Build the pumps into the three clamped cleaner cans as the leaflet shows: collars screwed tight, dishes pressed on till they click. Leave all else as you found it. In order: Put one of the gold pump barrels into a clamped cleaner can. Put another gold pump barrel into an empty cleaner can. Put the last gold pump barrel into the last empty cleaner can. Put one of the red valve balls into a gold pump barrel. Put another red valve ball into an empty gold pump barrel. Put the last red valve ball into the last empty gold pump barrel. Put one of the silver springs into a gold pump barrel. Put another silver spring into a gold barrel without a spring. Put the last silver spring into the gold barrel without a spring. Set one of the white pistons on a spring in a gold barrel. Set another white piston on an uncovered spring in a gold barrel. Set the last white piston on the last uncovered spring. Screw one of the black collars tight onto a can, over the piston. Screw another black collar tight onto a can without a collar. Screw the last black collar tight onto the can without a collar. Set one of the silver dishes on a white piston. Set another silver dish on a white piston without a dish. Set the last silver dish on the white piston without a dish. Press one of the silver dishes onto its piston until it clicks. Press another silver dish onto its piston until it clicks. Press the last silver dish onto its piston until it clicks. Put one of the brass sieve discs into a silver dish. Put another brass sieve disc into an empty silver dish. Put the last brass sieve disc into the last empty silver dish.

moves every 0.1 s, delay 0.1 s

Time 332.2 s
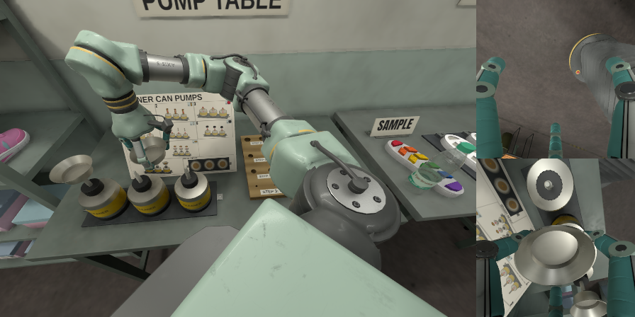C547 R437586334501600500431501428069t500456646i536522646m464521646e502547363 L387593203500600500536500593142t500582647i571459647m429459647e394547134 E450548

R462507486
R481508493t500505500i485496497
hold
hold
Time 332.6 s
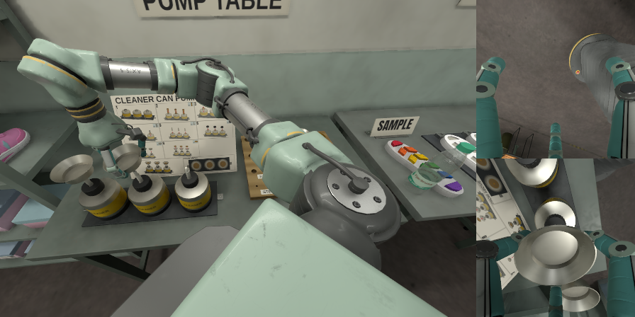C547 R424589330501600500431501428069t500456646i536522646m464521646e487547356 L387593203500600500536500593142t500582647i571459647m429459647e394547134 E450548

hold
hold
hold
hold
